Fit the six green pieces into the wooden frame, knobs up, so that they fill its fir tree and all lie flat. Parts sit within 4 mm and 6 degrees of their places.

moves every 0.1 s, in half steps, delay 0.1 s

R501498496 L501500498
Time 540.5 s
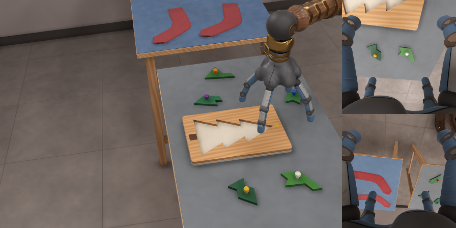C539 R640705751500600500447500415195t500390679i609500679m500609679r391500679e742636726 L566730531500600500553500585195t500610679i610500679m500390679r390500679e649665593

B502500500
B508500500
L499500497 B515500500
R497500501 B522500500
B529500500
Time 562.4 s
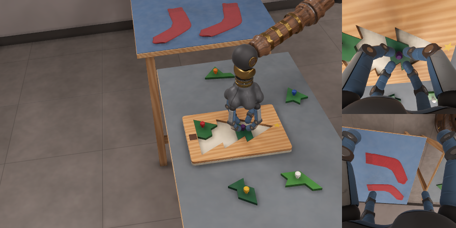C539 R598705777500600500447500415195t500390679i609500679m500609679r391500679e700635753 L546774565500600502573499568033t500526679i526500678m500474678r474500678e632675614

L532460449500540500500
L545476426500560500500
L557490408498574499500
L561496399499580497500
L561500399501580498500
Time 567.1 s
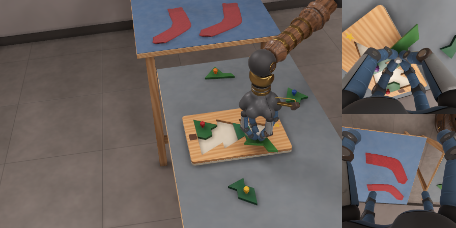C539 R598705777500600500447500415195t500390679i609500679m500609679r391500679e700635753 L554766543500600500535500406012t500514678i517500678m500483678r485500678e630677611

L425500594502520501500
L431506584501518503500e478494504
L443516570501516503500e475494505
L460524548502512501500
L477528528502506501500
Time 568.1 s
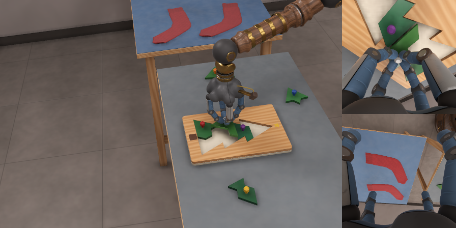C539 R598705777500600500447500415195t500390679i609500679m500609679r391500679e700636753 L531774572500600500515500401012t500514678i516500678m500483678r485500678e624677610

hold
L502500497500502500500
L503502495500504500500
L502504494
L502508494
L502510497
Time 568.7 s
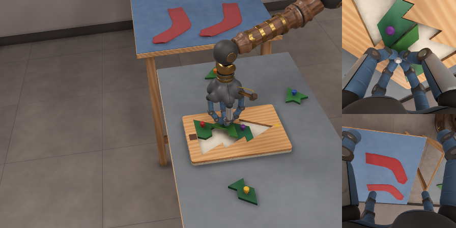C539 R598705777500600500447500415195t500390679i609500679m500609679r391500679e700636753 L531775572500600500513500401012t500514678i516500678m500483678r485500678e625677609

L501510498m501522486r522499486
L500508500500498500500
L500508500
L503508499
L501506498
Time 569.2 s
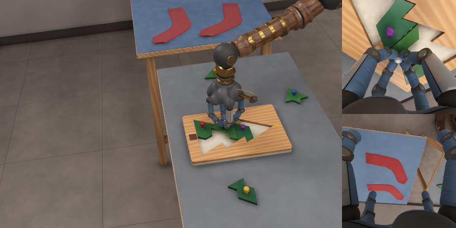C539 R598705777500600500447500415195t500390679i609500679m500609679r391500679e700636753 L531777572500600500514500401012t500514678i517500678m500483678r485500678e624678609

L501504498
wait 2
Lt500491495i487500492m501514492r513499492
Lt500499499i498500499m500502499r502500499
L501498498t500501500i501500500m500499500r499500500
Lt500501500i501500500m500499500r499500500
Lt500502500i502500500m500499500r499500500
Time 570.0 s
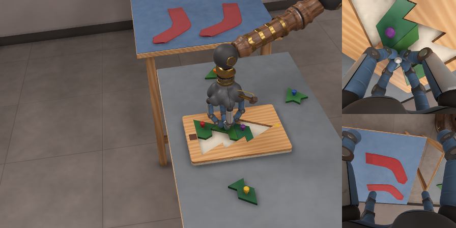C539 R598705777500600500447500415195t500390679i609500679m500609679r391500679e700636753 L531778572500600500514500401015t500516678i518500678m500481679r484500679e624678608

Lt500502499m500498499r498500499
Lt500506500i505500500m500495500r494500500
Lm500495500
Li502500501m500497501
Lm500500501
hold
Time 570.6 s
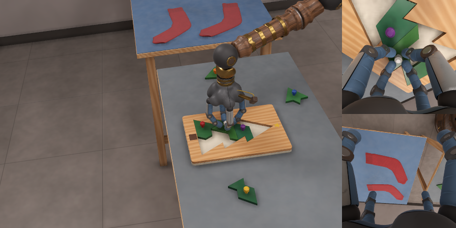C539 R598705777500600500447500415195t500390679i609500679m500609679r391500679e700636753 L531778572500600500514500401026t500522678i523500678m500476678r478500679e624678608

hold
L501486496t500502501i502500500m500499500r498500500
L501472498t500505501i505500500m500496500r496500500e495490514
L502458511t500505500
L499450526
L499460552500502500500
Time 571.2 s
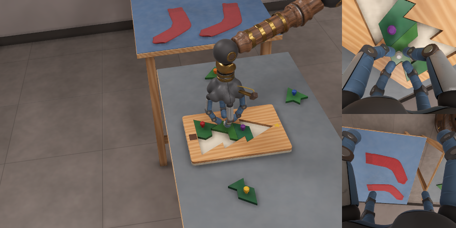C539 R598705777500600500447500415195t500390679i609500679m500609679r391500679e700635753 L531773573500600500514500401033t500526679i526500679m500474679r474500679e625676611

L499476577501504498500
L498488595501504498500e506476538
L497496609500504500500e506472541
L496498613500504500500e505474535
L496498613500506500500e501474530
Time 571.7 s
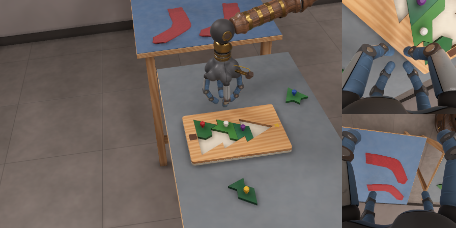C539 R598705777500600500447500415195t500390679i609500679m500609679r391500679e700636753 L531766596500600500511500401035t500528679i527500679m500473679r473500679e629670621

L496500613502506501500e497474529
L496500613502504501500e494474527
L499498613500504500500e489474527
L499498613500506500500e485474526
L496498613502506501500e479474524
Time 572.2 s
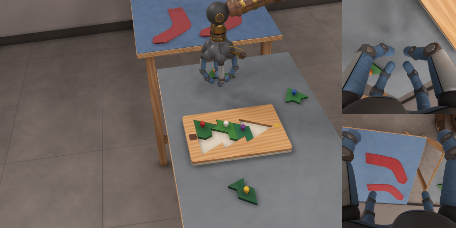C539 R598705777500600500447500415195t500390679i609500679m500609679r391500679e700635753 L530767625500600500507500400035t500527679i527500679m500473679r473500679e629663628

L496498610502504501500e472474520
L498504600502504501500e467476514
L499514584502504501500e463482509
L500520558
L501524534
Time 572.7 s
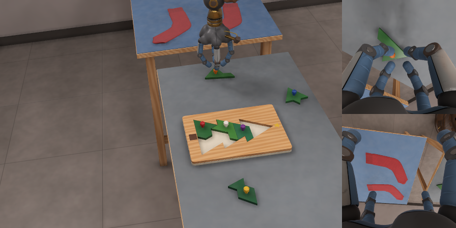C539 R598705777500600500447500415195t500390679i609500679m500609679r391500679e700636753 L529768658500600499502499400035t500528679i527500679m500473679r473500679e622657633

L501524513
L500518500503502499500
L502508494
hold
hold
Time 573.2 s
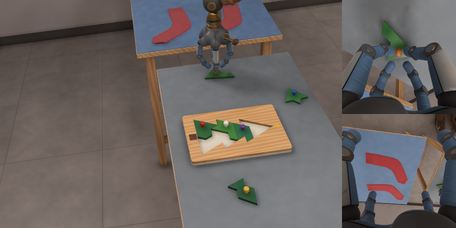C539 R598705777500600500447500415195t500390679i609500679m500609679r391500679e700636753 L529774662500600500501500400035t500527679i527500679m500473679r473500679e618657632

hold
L501512498t500498500i496500499m500504499r503500500
L501526498t500495500i494500499m500506499r505500500
L501530496m500506500
L501524496t500495500i495500500m500505500r506500500
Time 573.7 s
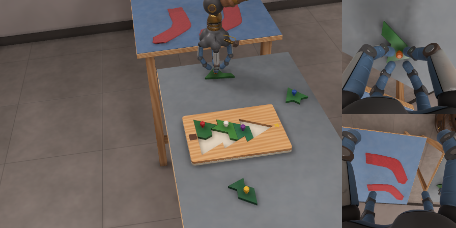C539 R598705777500600500447500415195t500390679i609500679m500609679r391500679e700636753 L529776663500600500501500400033t500527679i526500679m500474679r474500679e616658631

L502512497t500495500i495500500m500505500r506500500
Lt500495500i495500500m500505500r506500500
Lt500495500i495500500m500505500r506500500
Lt500495500i495500500m500505500r506500499
Lt500500499i499500500m500503500r501500499
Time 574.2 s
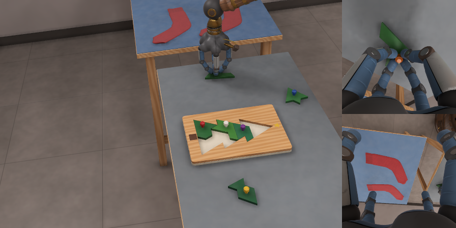C539 R598705777500600500447500415195t500390679i609500679m500609679r391500679e700636753 L529780663500600500501500400017t500519679i518500679m500482679r482500680e615659629

Lt500494497i491500495m500509495r510500494
Lt500488493i482500489m500518489r519500489
Lt500484490i476500484m500523484r525499484
Li477500485
Lt500485491m500522486
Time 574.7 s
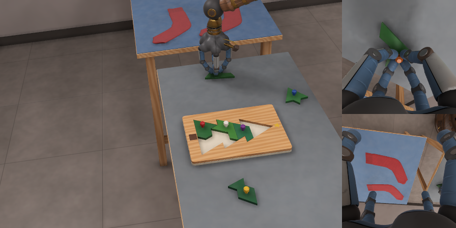C539 R598705777500600500447500415195t500390679i609500679m500609679r391500679e700636753 L529780663500600500501500400012t500517679i516500679m500485679r484501679e615659629

L502496497i478500486
L501496496r523500486
hold
hold
hold
L502480497
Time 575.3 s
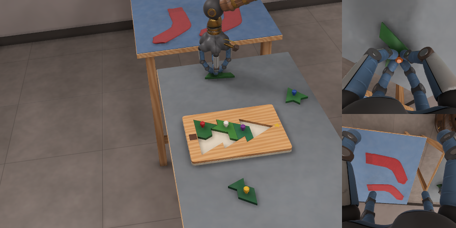C539 R598705777500600500447500415195t500390679i609500679m500609679r391500679e700636753 L529780662500600500501500400012t500516678i516500678m500485678r485500679e615659629

L503462495500498500500e512486515
L507448486500488500500e526484522
L511442469500476500500e535486523
L519452443500454500500e544490520
L528470415498432499500e545492516
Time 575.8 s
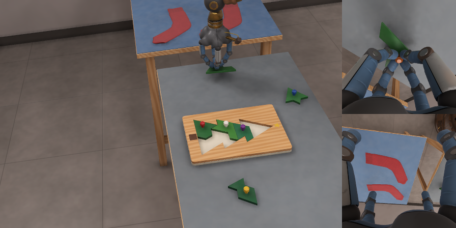C539 R598705777500600500447500415195t500390679i609500679m500609679r391500679e700636753 L530770659500600501510501401012t500516678i516500678m500485678r485500679e623657634

L534488393498414499500e539492514
L539496382498402499500e530486516
L542500374499396497500e519480518
L542500374499396497500e505474521
L541500375498398499500e490470522
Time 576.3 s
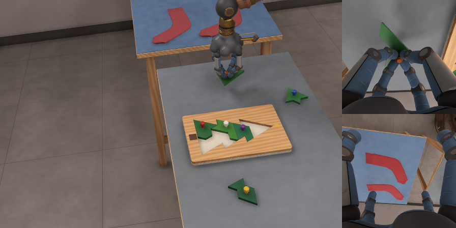C539 R598705777500600500447500415195t500390679i609500679m500609679r391500679e700635753 L539766631499600501580501440012t500516678i516500678m500485678r485500679e635654638

L541500375498398499500e475468522
L542502374499396497500e461468519
L542502374499396497500e444468515
L542500374499398497500e431470509
L541500378498400499500e421472502
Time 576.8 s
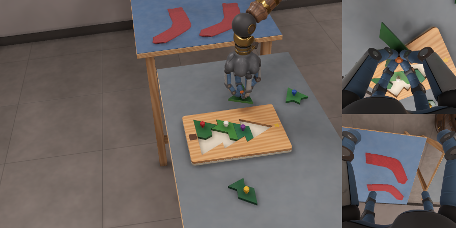C539 R598705777500600500447500415195t500390679i609500679m500609679r391500679e700635753 L550766597499600501594500533012t500516678i516500678m500485678r485500679e628645644

L537508388498410499500
L532516406498424499500
L523524434498446499500
L514526458498466499500
L506524480500484500500
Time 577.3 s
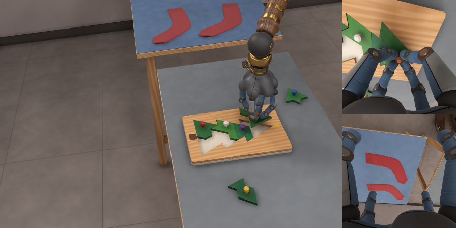C539 R598705777500600500447500415195t500390679i609500679m500609679r391500679e700636753 L559769571499600500547500588012t500516678i516500678m500485678r485500679e609642641

L504518493
L502510497
hold
hold
hold
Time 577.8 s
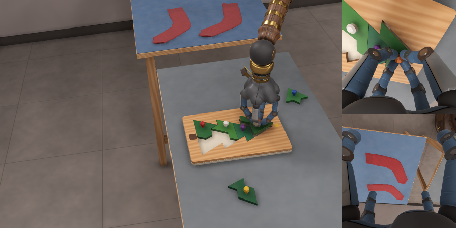C539 R598705777500600500447500415195t500390679i609500679m500609679r391500679e700636753 L560774567500600500537500593012t500516678i516500678m500485678r485500679e606644639

hold
hold
L500500500
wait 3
L501502496
hold
L501504496
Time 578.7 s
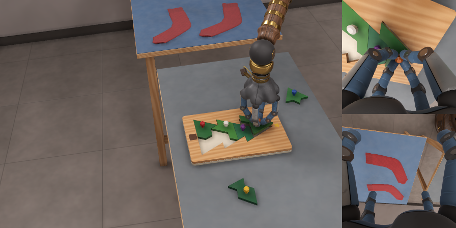C539 R598705777500600500447500415195t500390679i609500679m500609679r391500679e700636753 L560774568500600500537500593012t500516678i516500678m500485678r485500679e606644638

L502508497
L502510497
L499510497
L499510497
L501510498
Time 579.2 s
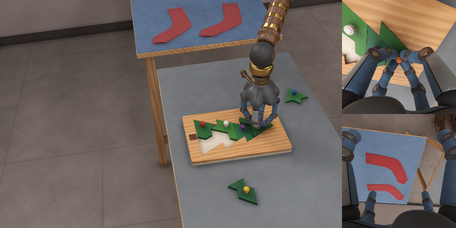C539 R598705777500600500447500415195t500390679i609500679m500609679r391500679e700636753 L560776568500600500537500593012t500516678i516500678m500485678r485500679e606646638

L501508498
L499506497
L501504496
hold
hold
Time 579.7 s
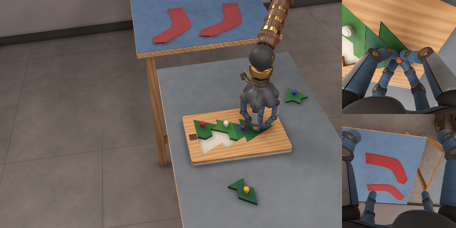C539 R598705777500600500447500415195t500390679i609500679m500609679r391500679e700636753 L560778567500600500537500593012t500516678i516500678m500485678r485500679e606647637

Lt500492496i487501493m500512493r513501493
Lt500499500i499500500m500501500r501500500
L501500498t500501500i501500500m500499500r499500500
Lt500501500i501500500m500499500r499500500
Lt500502499i502500499m500498499r498500499
Lt500502499i502500499m500498499r498500499
Lt500504499i504500499m500496499r496500499
Lt500502500i503500500
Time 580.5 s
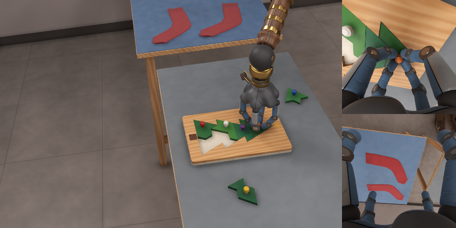C539 R598705777500600500447500415195t500390679i609500679m500609679r391500679e700636753 L560778567500600500537500593018t500519678i519500678m500482678r482501679e606647637

Lt500502501m500497501r496500501
Li502500501m500498501
hold
hold
L501486498t500505500i505500500m500495500r495499500
L501470498498502499500
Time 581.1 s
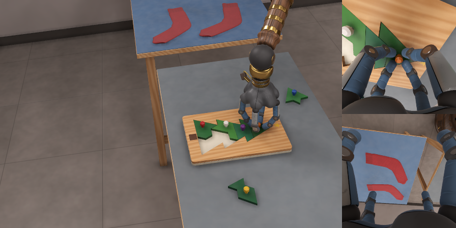C539 R598705777500600500447500415195t500390679i609500679m500609679r391500679e700636753 L560778568500600500537500593025t500522679i522500679m500478678r477501679e606647637

L507458504498510499500
L514452512500522500500r498500500
L525460527501544498500
L539474538501564498500
L547488549500580500500
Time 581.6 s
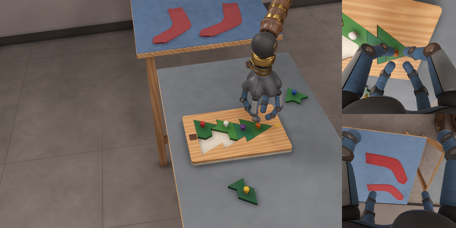C539 R598705777500600500447500415195t500390679i609500679m500609679r391500679e700636753 L563768571500600500554500584034t500527679i527500679m500473679r473500679e615643642

L550498555500590500500e630522503
L554502556500592500500
L554502556503592499500
L551500556501592498500
L550500555500590500500
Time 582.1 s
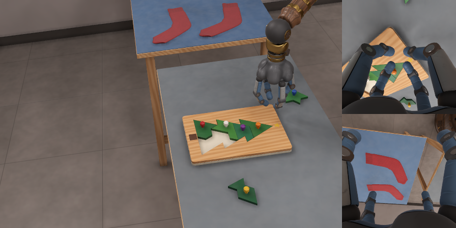C539 R598705777500600499447500415195t500390679i609500679m500609679r391500679e700635753 L575766585500600499597500525034t500527679i527500679m500473679r473500679e652649641

L551500556502590501500
L551500556501592498500
L552500559501592498500
L553502560501594498500
L552506555501590498500e565502457
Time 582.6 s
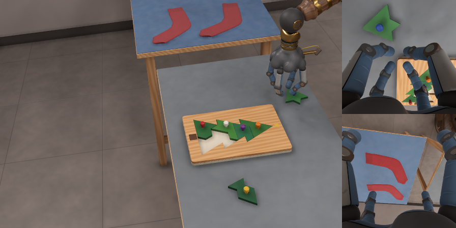C539 R598705777500600499447500415195t500390679i609500679m500609679r391500679e700635753 L591766603500600499574500433034t500527679i527500679m500473679r473500679e684655627

L545512547503580499500e530472508
L533520537502560501500e505464532
L520526523500538500500e494476527
L509526511500520500500e485488522
L503520502e482492519
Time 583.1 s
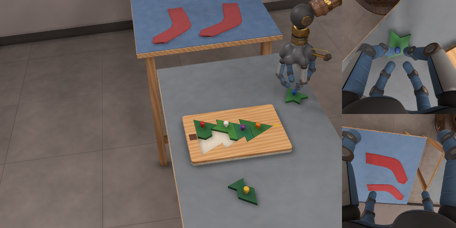C539 R598705777500600500447500415195t500390679i609500679m500609679r391500679e699635753 L602771615500600500517500402034t500527679i527500679m500473679r473500679e693651625

L502510497e487492515
L502504497
hold
hold
L501500498r501500500
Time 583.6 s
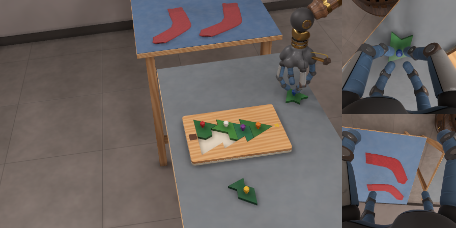C539 R598705777500600500447500415195t500390679i609500679m500609679r391500679e700635753 L602774616500600500514500401034t500527679i527500679m500473679r473500679e691650628

L501514496t500495500i496500500m500504500r505500500
L501526496
L501528496i495500500m500504500r505500500
L501522498t500495500i495500500m500505500r506500500
L499512497i495500500r505500500
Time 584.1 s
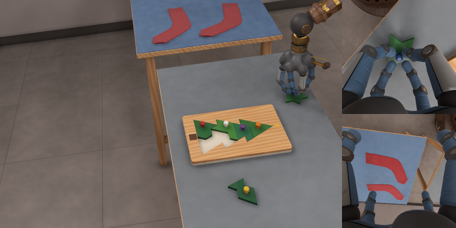C539 R598705777500600500447500415195t500390679i609500679m500609679r391500679e699635753 L602779616500600500515500401026t500522679i523500679m500477679r478500679e689652626

Lt500495500i495500500m500505500r506500500
Lt500495500i495500500m500505500r506500500
Lt500495500i495500500m500505500r506500500
Lt500500499i499500500m500503500r501500499
Lt500494497i491500495m500509495r510500494
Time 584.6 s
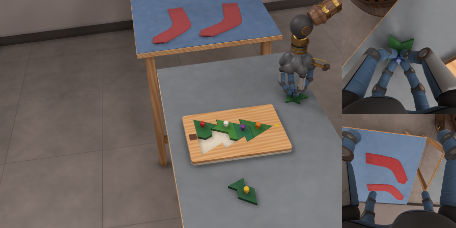C539 R598705777500600500447500415195t500390679i609500679m500609679r391500679e700635753 L602780616500600500515500401015t500517680i518500680m500482680r483500681e689653626

Lt500488493i482500489m500517489r519500488
Lt500483490i476500485m500523485r525500484
L502496497
L502484497t500485491
L498468496
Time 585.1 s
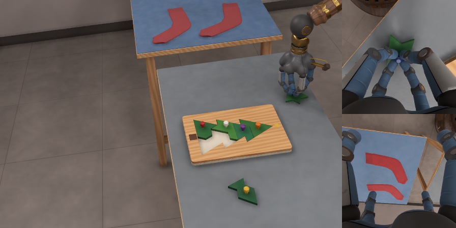C539 R598705777500600500447500415195t500390679i609500679m500609679r391500679e699635753 L602780616500600500515500401012t500515678i517500679m500484678r485500679e689653626

L490450491500492500500
L477442480500480500500
L455454463501462498500
L430472446501446498500
L412488434500432500500e412532516
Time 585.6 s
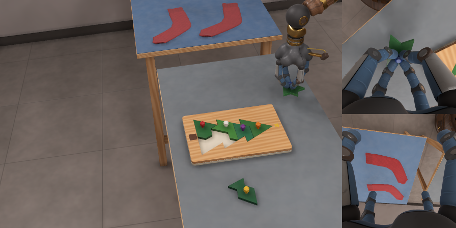C539 R598705777500600500447500415195t500390679i609500679m500609679r391500679e699635753 L595767610500600500536500407012t500515678i517500679m500484678r485500679e686648632

L402496427500424500500e425568471
L403500422500420500500e429584447
L406498422500420500500e429582437
L413498429502426501500r523501486e423562453
L418500435502434501500e406530485
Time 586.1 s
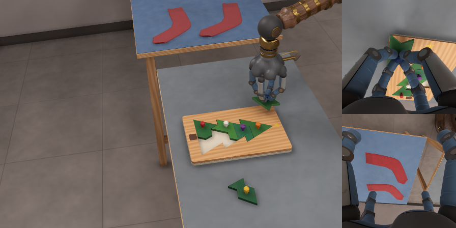C539 R598705777500600500447500415195t500390679i609500679m500609679r391500679e700636753 L570766592500600499586499449012t500515678i517500679m500484678r485500679e664665625

L421500442502436501500e396508504
L421498442499438502500e393498508
L424498441499440502500
L425498440501440503500e402504487
L425498440501438503500e425524457
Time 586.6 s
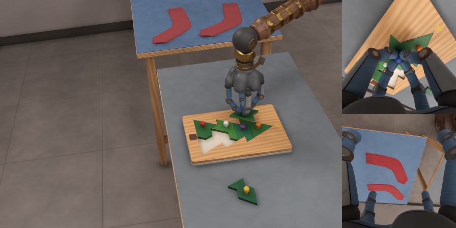C539 R598706777500600500447500415195t500390679i609500679m500609679r391500679e700635753 L546766575501600500599499514012t500515678i517500679m500484678r485500679e635668624

L423498439501436503500e441538434
L418498435501434503500e439540423
L417500437501434503500e436534420
L423508443501438503500e438526424
L432514447501444503500e442518432
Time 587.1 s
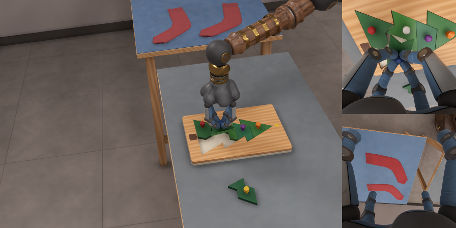C539 R598705777500600500447500415195t500390679i609500679m500609679r391500679e700636753 L523767558501600500572499570012t500515678i516500679m500484678r485500679e616676607

L448520460501458503500e452506453
L466526475501472503500
L482524488499486504500
L495518497
L502510501
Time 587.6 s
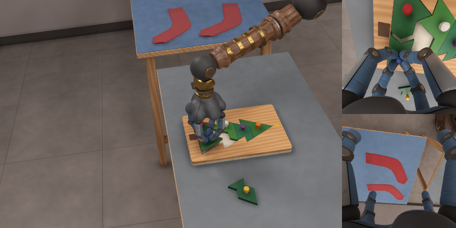C539 R598705777500600500447500415195t500390679i609500679m500609679r391500679e700635753 L513773550501600500548500588012t500515678i516500679m500484678r485500679e603678596

hold
hold
hold
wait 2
L501502498502498501500
L501506498
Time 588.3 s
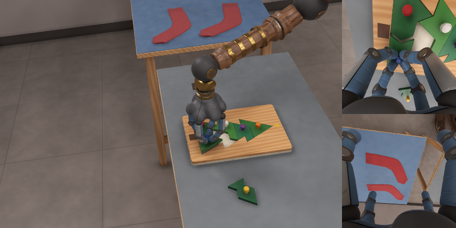C539 R598705777500600500447500415195t500390679i609500679m500609679r391500679e700635753 L513774550500600500548500587012t500515678i516500679m500484678r485500679e604678595

L501510498500498500500
L501510498
L501510498
L499510497
L499510497i477500485r522501487
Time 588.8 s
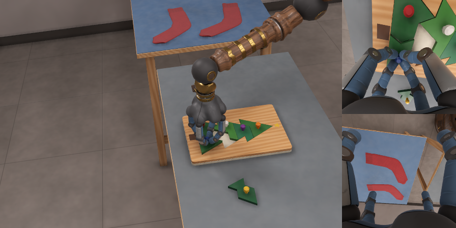C539 R598705777500600500447500415195t500390679i609500679m500609679r391500679e700635753 L513776550500600500547500588012t500515678i516500679m500484678r485500679e603678595

L501508496
L499506497
L501504498
hold
hold
